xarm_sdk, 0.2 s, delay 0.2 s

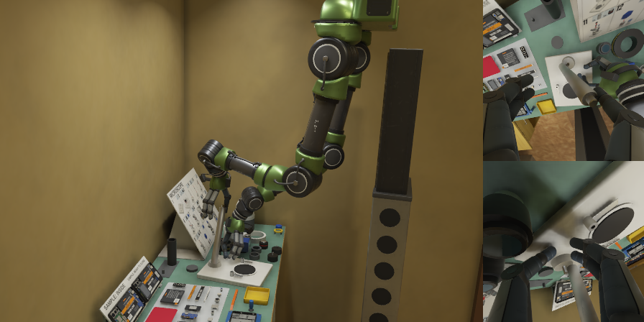R 451 41 822, 1 53 -85, -83 48 29, 20, tips 0 -20 145, 12 18 146, -12 18 146. L 482 96 1011, 5 10 -99, -24 -97 -11, 90, tips 0 54 145, 12 -53 147, -12 -53 147. Base. Camera -105 1579 1591, 31 -92 -23, -95 -32 3
right.set_servo_cartesian([450.9, 41.0, 822.3, 160.8, 26.4, -129.0])
right.set_gripper_position(137)
right.move_thumb(0.0, -19.5, 145.1)
right.move_index(11.5, 17.9, 146.3)
right.move_middle(-11.5, 18.0, 146.4)
left.set_servo_cartesian([481.9, 96.2, 1011.4, -173.9, -1.5, -14.0])
left.set_gripper_position(607)
left.move_thumb(0.0, 54.3, 145.3)
left.move_index(11.5, -52.9, 146.5)
left.move_middle(-11.5, -52.6, 146.7)
base.move(0.0, 0.0, 0.0)

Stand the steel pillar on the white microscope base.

right.set_servo_cartesian([446.1, 37.7, 811.0, 160.0, 25.2, -129.4])
right.set_gripper_position(270)
right.move_thumb(0.0, -39.0, 148.8)
right.move_index(11.5, 17.8, 146.3)
right.move_middle(-11.5, 17.8, 146.5)
left.set_servo_cartesian([482.8, 95.6, 1016.4, -174.1, -1.8, 20.4])
left.set_gripper_position(606)
left.move_thumb(0.0, 53.6, 145.5)
left.move_index(11.5, -53.3, 146.5)
left.move_middle(-11.5, -52.9, 146.7)
base.move(0.0, -0.1, 0.0)
